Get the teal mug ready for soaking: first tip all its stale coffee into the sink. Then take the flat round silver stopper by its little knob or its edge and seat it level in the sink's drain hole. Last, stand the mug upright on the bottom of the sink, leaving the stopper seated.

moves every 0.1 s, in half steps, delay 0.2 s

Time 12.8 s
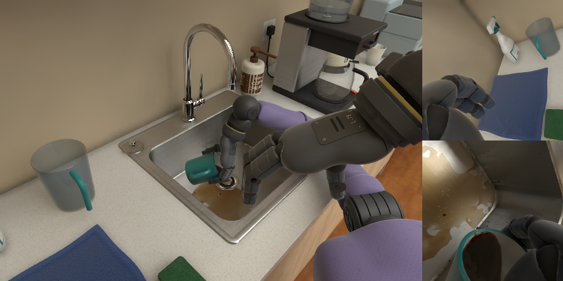C539 R501651405427566519529555422071t516501606i526587606m507587606e588638428 L522565306501600500600499500083t517511604i526408607m507408607e559568248

hold
hold
hold
hold
hold
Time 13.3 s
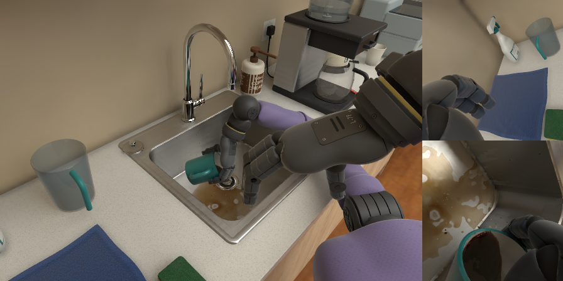C539 R501651405427566519529555422071t516501606i526587606m507587606e588638428 L522565306501600500600499500083t517511604i526408607m507408607e559568248

hold
hold
hold
hold
hold
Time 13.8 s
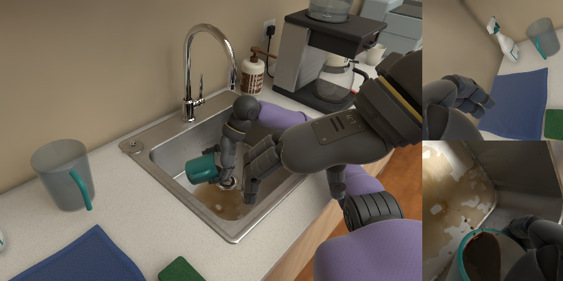C539 R501651405427566519529555422071t516501606i526587606m507587606e588638428 L522565306501600500600499500083t517511604i526408607m507408607e559568248

hold
hold
hold
hold
hold
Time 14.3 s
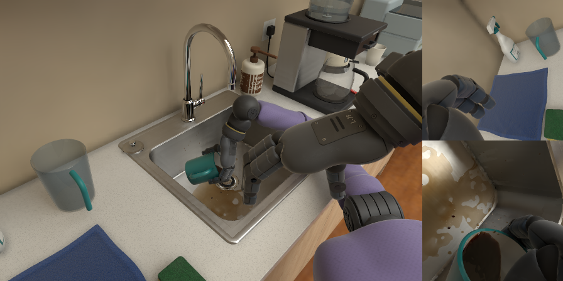C539 R501651405427566519529555422071t516501606i526587606m507587606e588638428 L522565306501600500600499500083t517511604i526408607m507408607e559568248

hold
hold
hold
hold
hold
